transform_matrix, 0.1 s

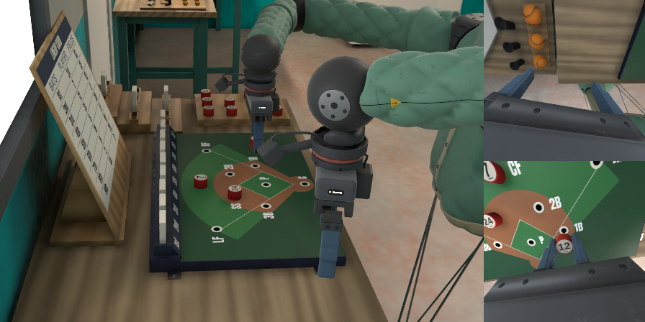R 575 -29 906, 0 0 -100, 23 -97 0, 28. L 419 592 1062, 0 0 -100, 0 -100 0, 110. Base. Camera 457 1313 1538, 10 -89 -45, -99 -13 4
right matrix: 0.972 0.233 -0.003 0.575 0.233 -0.972 0.001 -0.029 -0.003 -0.001 -1.000 0.906; gripper: 0.028
left matrix: 1.000 0.001 -0.002 0.419 0.001 -1.000 -0.002 0.592 -0.002 0.002 -1.000 1.062; gripper: 0.110
base: 0.000 0.000 0.000

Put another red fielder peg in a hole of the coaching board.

right matrix: 0.972 0.233 -0.003 0.575 0.233 -0.972 0.001 -0.028 -0.002 -0.001 -1.000 0.899; gripper: 0.001
left matrix: 1.000 0.001 -0.002 0.419 0.001 -1.000 -0.001 0.592 -0.002 0.001 -1.000 1.062
